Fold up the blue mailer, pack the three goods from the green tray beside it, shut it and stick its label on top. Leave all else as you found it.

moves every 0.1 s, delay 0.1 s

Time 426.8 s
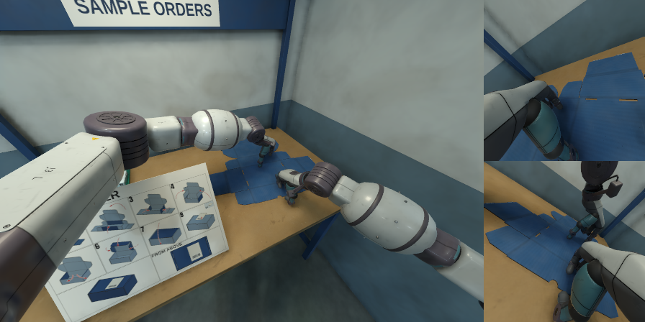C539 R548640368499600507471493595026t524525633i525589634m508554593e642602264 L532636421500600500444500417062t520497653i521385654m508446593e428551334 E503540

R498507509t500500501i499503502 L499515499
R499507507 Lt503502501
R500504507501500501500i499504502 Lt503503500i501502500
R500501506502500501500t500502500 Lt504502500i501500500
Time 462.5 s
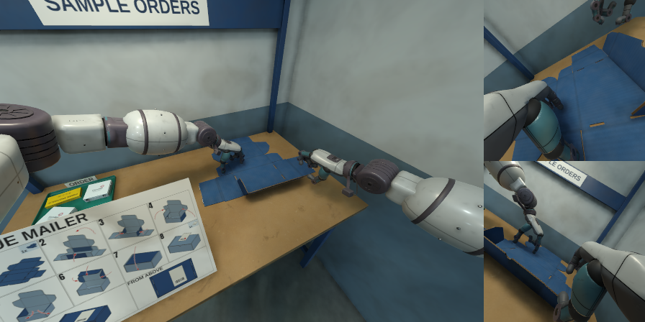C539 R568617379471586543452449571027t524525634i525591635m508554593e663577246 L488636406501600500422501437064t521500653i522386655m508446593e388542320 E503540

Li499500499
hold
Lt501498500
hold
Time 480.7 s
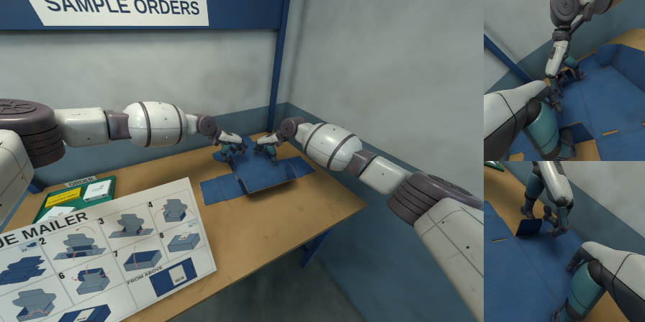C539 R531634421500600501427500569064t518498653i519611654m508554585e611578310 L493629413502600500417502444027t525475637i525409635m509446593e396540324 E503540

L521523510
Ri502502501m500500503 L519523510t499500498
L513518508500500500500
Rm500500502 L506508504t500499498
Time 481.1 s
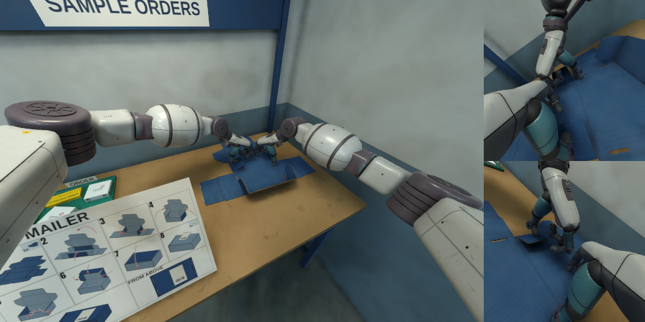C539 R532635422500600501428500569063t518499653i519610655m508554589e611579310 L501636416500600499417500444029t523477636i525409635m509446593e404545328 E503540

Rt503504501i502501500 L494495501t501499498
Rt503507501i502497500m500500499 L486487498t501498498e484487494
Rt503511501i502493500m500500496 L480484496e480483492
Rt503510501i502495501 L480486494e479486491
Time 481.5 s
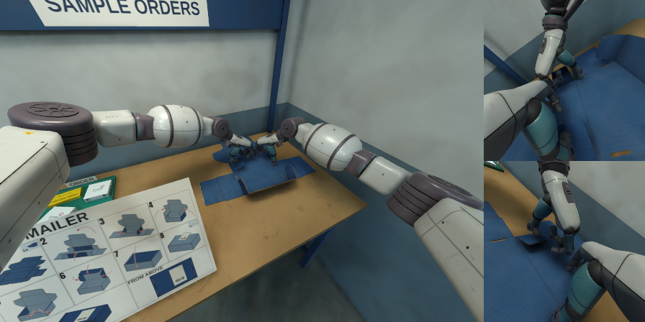C539 R532634422500600501428500569064t518499653i519611654m508554589e611578310 L498633415500600500417500444028t524475633i525409635m509446593e400541326 E503540

Rt503508501i502497501m500500496 L479490495499497500500
Rt503507501i502498501m500500496 L478498494499494500500
Rt503505501i502499500 L477500496499492500500
Rt503504501i502500500m501500500 L477503495499492500500
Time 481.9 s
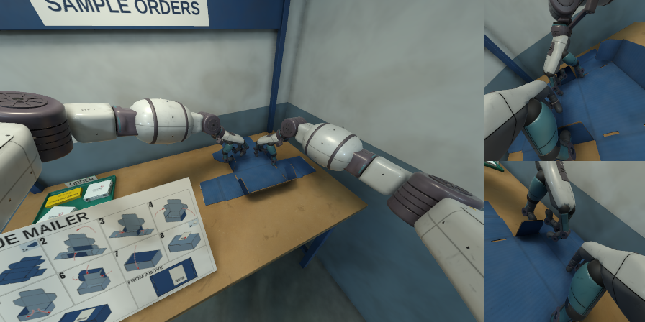C539 R531634422500600501428499569063t518499653i519611655m508555584e611578310 L489628412501600500421501439027t524475633i525409635m509446593e391536322 E503540

Rm500500502 L485503498500494500500
Rt503504501i502501501m500500504
Rm500500504
Rt503503501
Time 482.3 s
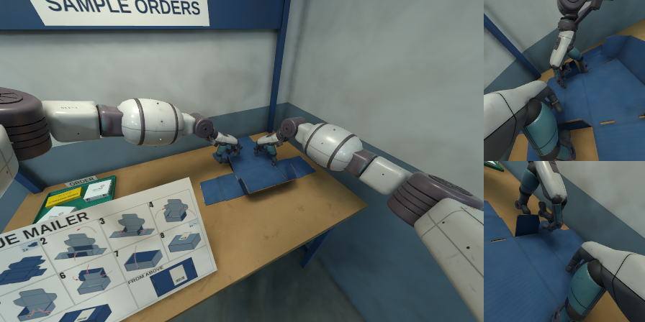C539 R532634422500600501428499569063t518499653i519611655m509554586e611578310 L484629410501600500425501434027t524475633i525409635m509446593e388534320 E503540

Rt503504501i502501500m500500502
Rt503507501i502498500
Rt503510501i502495500m500500497 L499503503
Rt503509501i502496501m500500496
Rt503507501i502498501
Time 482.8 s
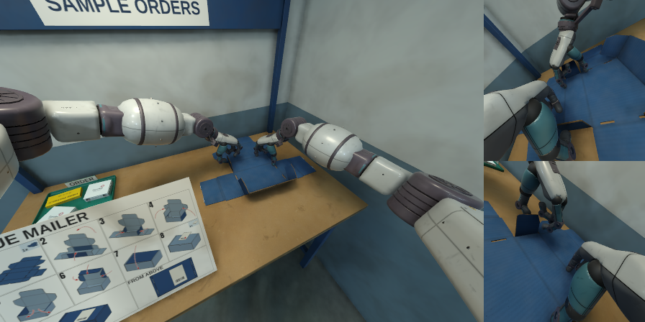C539 R532634422500600501428500569064t518499653i519611654m509554587e611578310 L484629410501600500425501434027t524475633i525409635m509446593e388534320 E503540

Rt503506501i502499501m500500497
Rt503505501i502500500m500500499
Rt503504501m500500501
R500515498i502501500m500500503 L500504503t500497500i500503500
R500502496t503503501m500500504 L499505503t500495500i500504500
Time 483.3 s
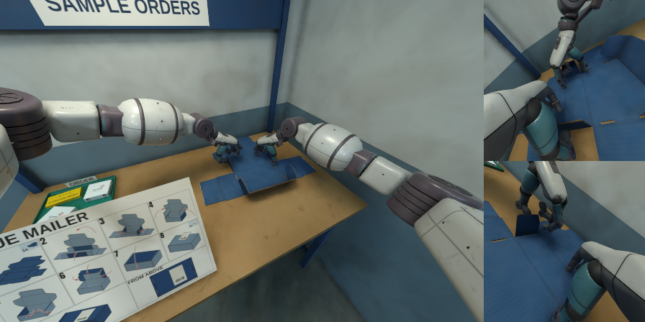C539 R532634421500600501428500569063t518499653i519611654m509554585e611578310 L484629410501600500425501434027t524474633i525409635m509446593e388534320 E503540

R501494486500497502500 L499505503i500504500
R503492468500495502500i502500500m500500503e527498482 L499503503t500497500i500504500
R507492453501494501500t501500500i500502500m500500505e536498475 L499501500t500498500i500504500
R508495447500494501500i500502500e537500471 L500500499t500498500i501504500
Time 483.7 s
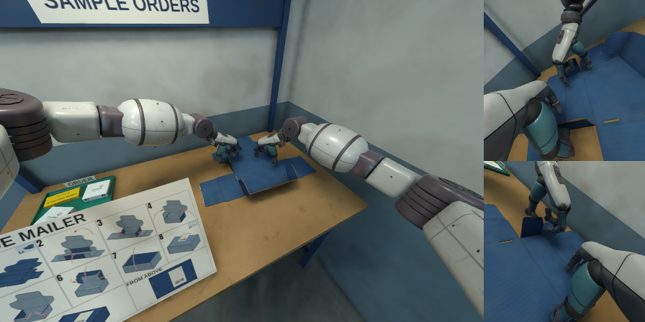C540 R532632412500600501425499566061t521502654i521612655m509554589e621578302 L483630410501600500425500434019t524470633i525414635m509446593e388535319 E503540

R508502451499494501500e532503473 Lt500498500i501504500
R506507461499495501500 Lt500497500i501504500
R504513474499496500500 Lt500497500i500504500
R501518487 Lt500497500i500504500
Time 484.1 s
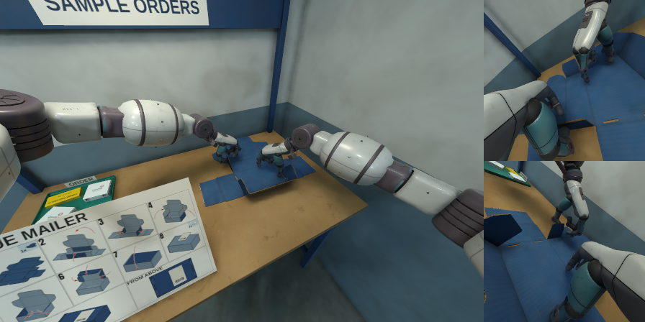C540 R535633394499600502420498560062t521501654i521614655m509554593e631579293 L483630410501600500425500434014t524467633i526419635m509446593e388535319 E503540

R500518496 Lt500497500i500504500
R501518498 Lt500497500i501504501
R502518499t503500500 Lt500497500i501504501
Rt504500500 Lt500497500i501504500
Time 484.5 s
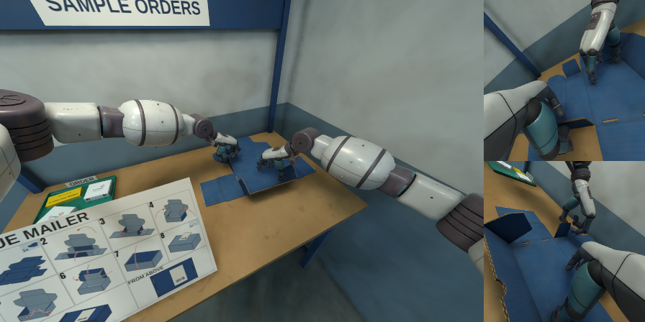C539 R535634393501600501419500559062t518502653i521614654m509554593e631580295 L483630411501600500425501434008t524463633i527424635m509446593e388535320 E503540

Rt505500500 Lt500497500i500505500
Lt500496500i500505500
Rt506500500 Lt500496500i500505500
Rt506500501 Lt500496500i501505500
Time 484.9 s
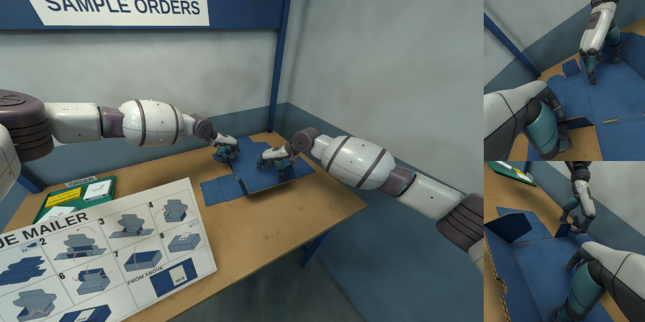C539 R535634393500600501419500559063t519502653i521615654m509554593e631580295 L483630411501600500425500434001t524459633i527430636m509446593e388535320 E503540

Lt500496500i501504500
Rt507500501 Lt500496500
Ri501498501 Lt500495500
Rt508500501 Lt500498498i500503498m500500499
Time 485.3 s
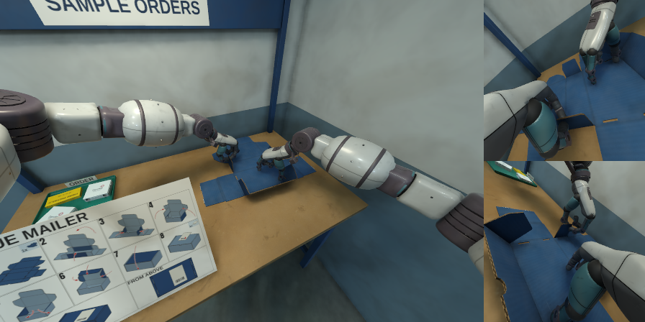C539 R535634393500600500419500559062t519502653i521615654m509554593e631580295 L483630411501600500425501434000t524456634i528434636m509446593e388535320 E503540

Lt501491495i502510494m500500497
Lt502485491i503516489m500501496
Ri500498500 Lt502483490i503518488m500501496
Rt508500501 L500501501t503482490i503518488m500500496
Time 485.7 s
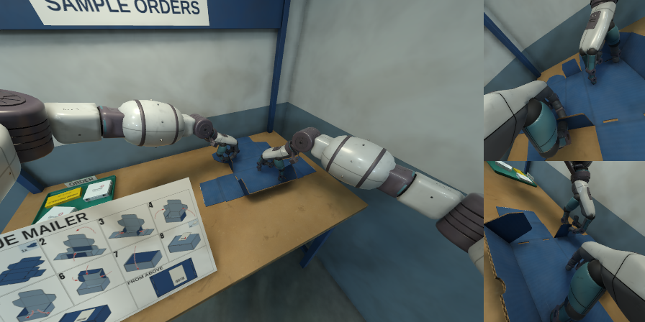C539 R535634393500600501419500559062t520502653i522614655m509554593e631579295 L483630411501600500425501434000t524454633i529435635m509446590e388535320 E503540

L500500501m500500496
Lm500500496
Rt509500500i500498500 Lm500500496
hold
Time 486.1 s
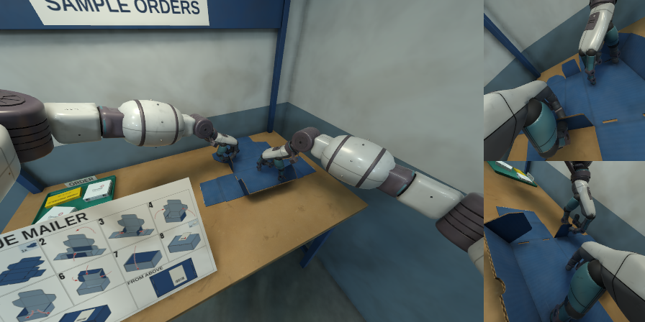C539 R535634393500600500419500558062t520502654i522614655m509554593e631579295 L484630410501600500425501434000t523454633i528434636m509446585e388535320 E503540

L500500501m500500496
Rt509500500 L504497498502502500500e499493499
L508494495505504499500
L510492491507505499500m500499498
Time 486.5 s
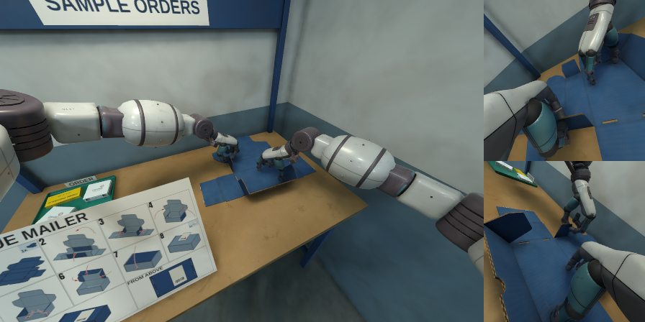C539 R535634393500600501419500558063t521501653i522614654m509554593e631579294 L485629410501600502423503436000t523454633i528435636m509446581e387533319 E503540

Ri499498500 L510492489507505499500
Rt509501501 L509494489506505500500
Rt510501501i499498500 L507497494
hold
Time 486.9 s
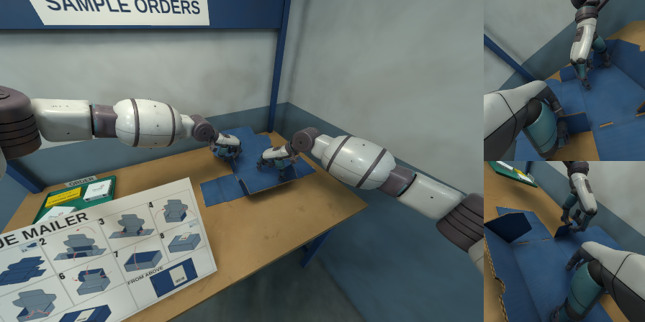C539 R535634393500600501419500558063t520501653i522614654m509554593e631580295 L488626406502599512419509442000t522454633i528436635m509445579e385531318 E503540

Rt510502501
R501502501500500500500 L501502501500500500500
Rt510502501
Rt502501500 L501500501
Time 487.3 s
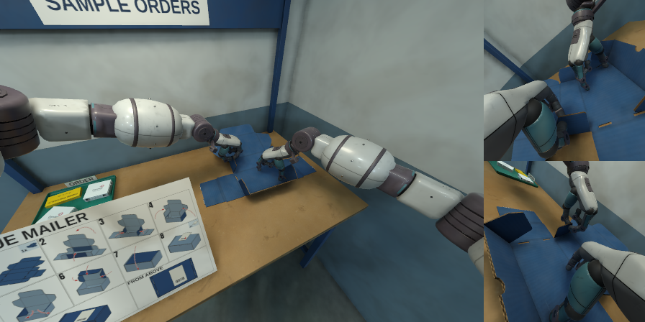C539 R535634393501600500418501557061t528502654i521613654m509554593e631579294 L487626406501599512418508443000t523454633i528436635m509445579e385531317 E503540

Rt494500500
Rt492499500i500500501
Rt492499499
Rt494500499i501501501
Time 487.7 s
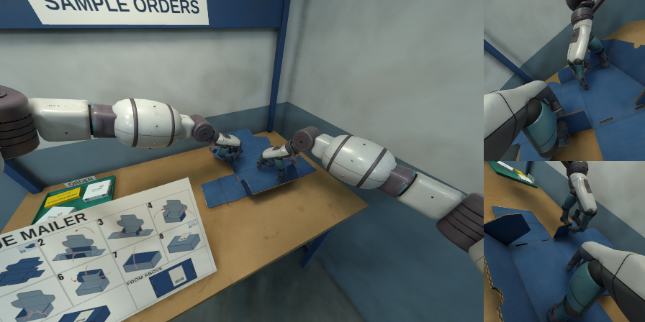C539 R535634393500600501418499558061t524502654i520612655m509554593e631579294 L488626406502599512418508443000t523454633i528436635m509445579e385531317 E503540

R500505500 L502499498501500500500
R500512498499501500500t499500500i501502500 L507495487504503502500
R500518496500502501500t501500500 L512491477506505504500
R501518496i501503499 L513491476506505505500
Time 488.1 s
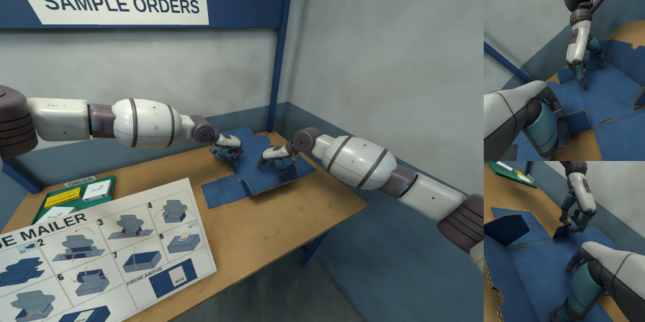C540 R535634392499600501419499559062t519500653i521612656m509554593e631580293 L489625403500599515417509445000t523454633i528436635m509445579e384528316 E503540

Rt504502501 L513497481505504505500
Rt506502501 L512501485503503505500e503493501
Rt507502501i500502499 L512505485502502505500
Rt507502501i500503499 L512508484502502505500
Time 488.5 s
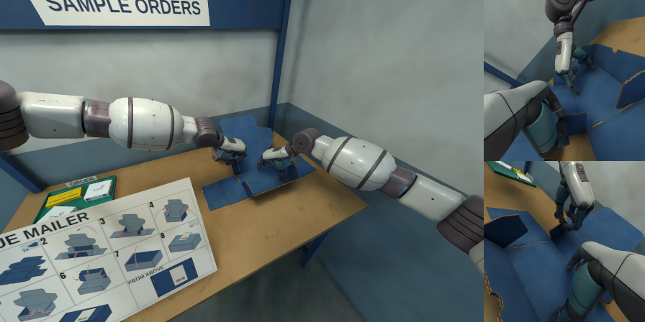C539 R535635393500600501419499559063t517501653i522613655m509554593e631580294 L492623396494597522414506449000t521454632i528436636m509445579e385526317 E503540

Rt508503501 L512512484502501505500
L511515485502500506500
Rt510502501 L510518488502499505500t507482491i504517488m500499499
Rt510502502i500501501 L508519492502499504500
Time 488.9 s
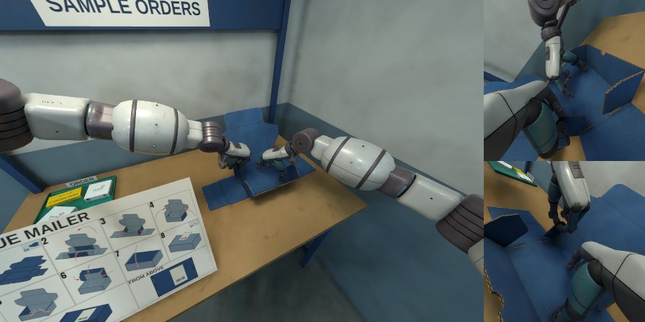C539 R535635393501600501419500559062t518502653i522615654m509554593e631580295 L496625390487595526414502449000t523455632i528436635m509445579e386529319 E503540

Rt511501502 L504519495501500503500
Ri499500501 L502516499t503481490
Rt512500501
Ri499499500
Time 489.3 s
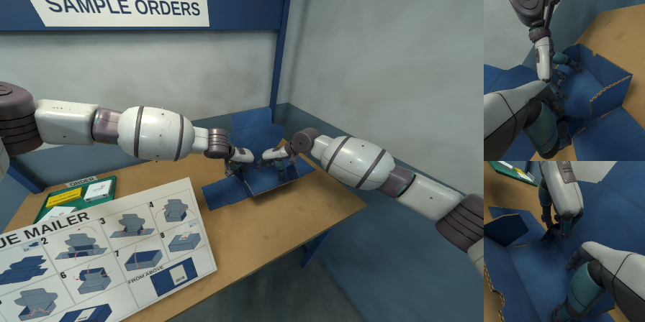C539 R535635393501600501419500558061t518503654i521615655m509554593e631580295 L498627388483594528415501448000t525456632i528437634m509444578e387531320 E503540

Rt513499500
R501517499
R503513497t514499500 L498510504
R504509495 L498509503
R505504495t513499500 L499508502
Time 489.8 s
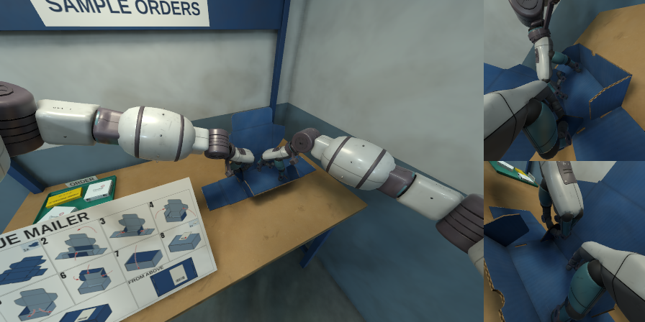C539 R536635392501600501419500558062t522502654i521616655m509554593e632580294 L498627387483594528415500448000t525456632i528437634m509444578e387530319 E503540

R503500496i501498500 L497507502
R495500500500502502500t504500500 L490506505500501500500e495498497
R484500503500503501500t501499500 L482507508500502500500e490497494
R476501505500503501500t497499500e488502511 L474508510500503500500e487496492
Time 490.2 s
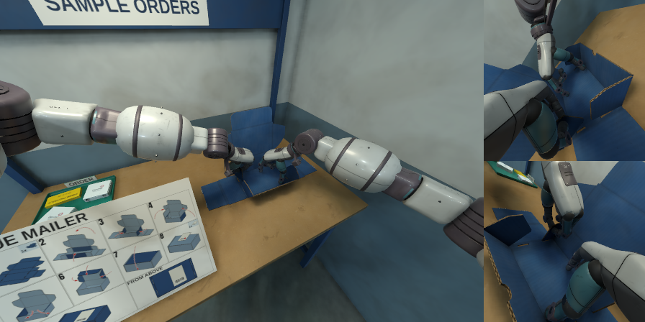C539 R535634390499600500420499560062t532502654i521614655m509554593e631580293 L496626388484594529414501449000t525455632i528437634m509444578e385528318 E503540

R472501507501503500500t492500500e486501512 L468510511499503500500
R469501508501504500500t492500500e482501514 L463511514499503501500
R466502508500504500500t493500500 L461511514499504501500
R465501509500504500500t496500500 L459511514499504501500
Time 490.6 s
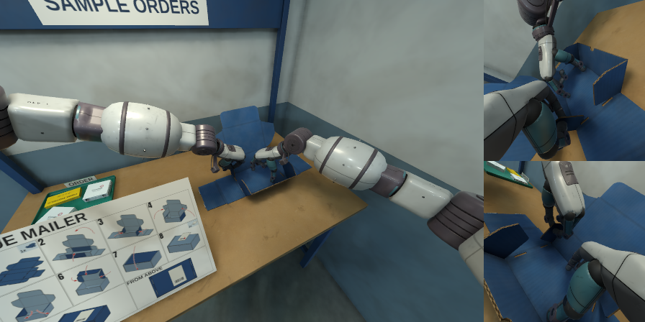C539 R523634392499600501423498564062t524501654i521614655m509554593e624581299 L485626392486594530412501453000t523454630i528435635m509444578e379525313 E503540

R463501508500504500500 L458510514499504501500e482501487
R462501508500504500500 L458508514499504501500e479507485
R462501508500504500500 L458507514500504501500e481508486
R461500507501504500500 L459505514500504501500e480514485
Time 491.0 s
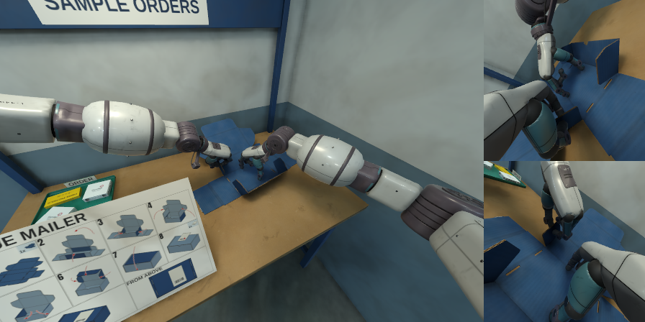C540 R508634395499600500427499568062t522501654i521614655m509554593e613583306 L469627397488595530409501459000t524454632i528435635m509444578e371526307 E503540

R462501507501505500500i500501500 L460504513500504501500e481515485
R464503506500504500500 L461505512499504501500e483515486
R466503507500504499500 L462504513500504501500
R469503507500504499500 L466505513500503501500
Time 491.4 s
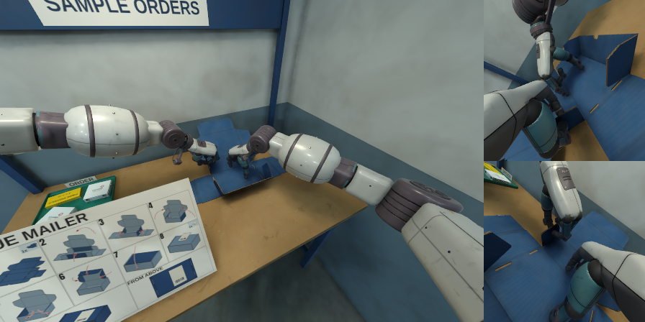C539 R493634398498600501431498572062t522501654i522613655m509554593e602585312 L454628402489595531407501464000t525454632i528435635m509444578e364532302 E503540

R471503506500503500500i500503500 L468504511500503501500
R475503506500503500500 L472505510499503501500
R480503505 L476505508499502501500
R489503503 L486507505
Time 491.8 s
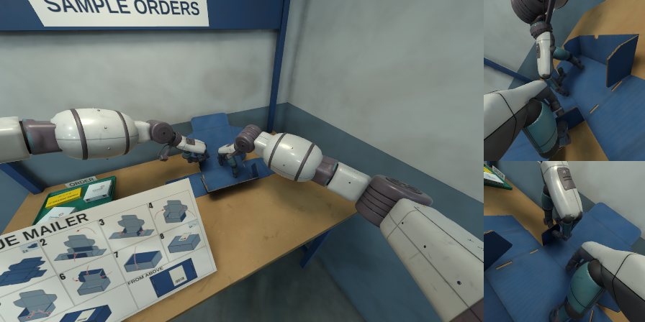C539 R482634401498600501434498576062t522501654i521613655m509554593e592586315 L444628406491595531405501469000t525454632i528435635m509444578e361537298 E503540

R496503502i500503499 L493508503
R500503501 L497509501
hold
hold
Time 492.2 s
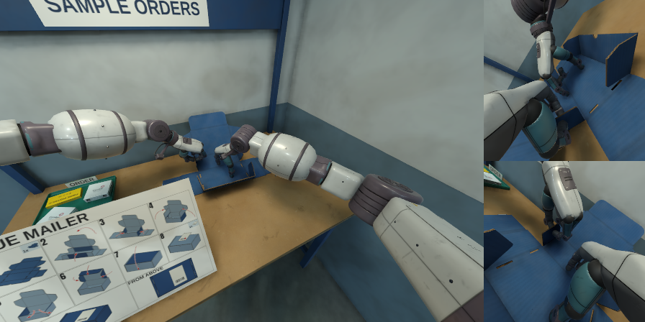C539 R480634401498600502435498576063t522501654i521614654m509554593e591586316 L441628407490594531405501469000t525454632i528435635m509444578e360538298 E503540

R501503500
R509502494499496500500 L497507501t502482491i504517489m500500501e500498500
R517502488499491500500i501502500e522497494 L497506501e500498501
R523500485500488500500i501500500e528495492 L497505501e500499500
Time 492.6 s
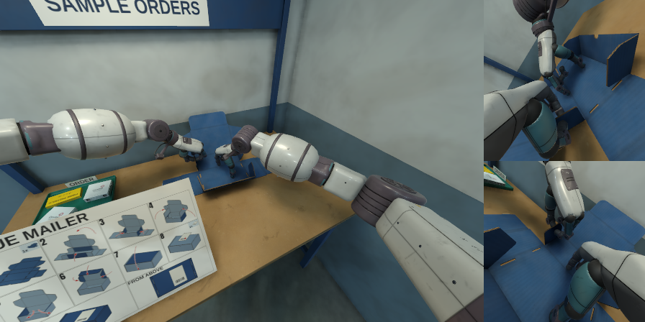C539 R483634398498600501431498572063t522502654i521616654m509554593e596585314 L442627407491595531405501469000t525454632i528435635m509444578e361536298 E503540

R523500484500488500500i500499500 L497504500
R519504485499490500500 L497503500
R514507489499492500500i500499501 L498502500500499501500
R508513494 L502500497500493501500
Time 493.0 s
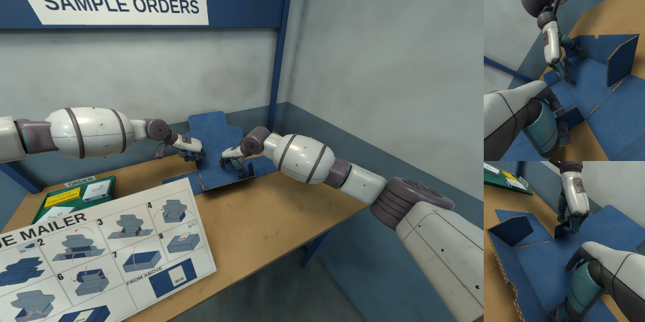C539 R490634392498600501421498561058t522506654i521615654m509554593e604584311 L442627406490594531405500468000t524453632i528435636m509444578e360536298 E503540

R505518497500498500500t499495499i500499500 L506498493500487500500
R504519499t499492499 L510498490499485500500
Rt499492499 L511499489499487500500
Rt499491499 L511500488499492501500e498496497
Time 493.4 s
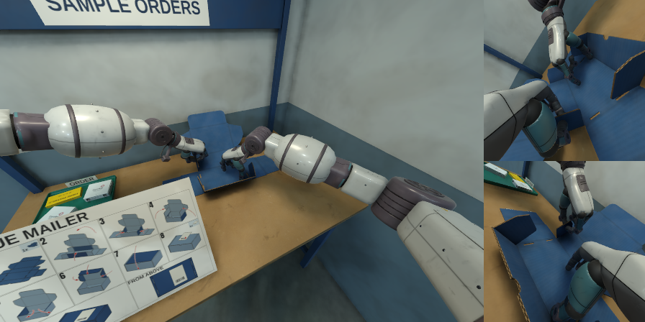C539 R491634392500600500420500560057t522506653i522614654m509554593e604584312 L445626403485595529413501452000t523453632i528435636m509444579e362528299 E503540

Rt499490499 L511501487e495504495
R505518499t499490499 L511504487500499500500
Rt499492499 L510507486
L510509487
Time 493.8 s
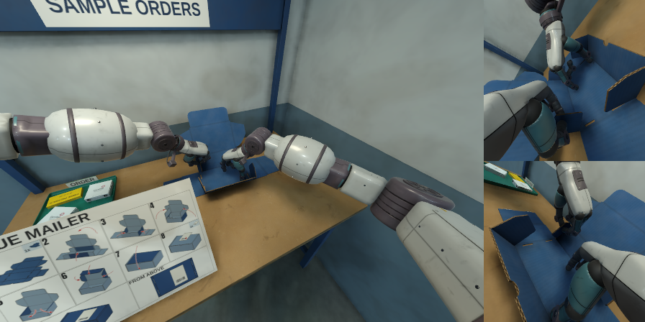C539 R491635392500600500420500560060t521504653i521614654m509554593e604584312 L448627398483594529415501448000t522453632i528435637m509444579e360531297 E503540

Rt500491500 L510512488
Rt500491500i500501501 L509514491
L508515493
Rt501490499i501502500 L506513497
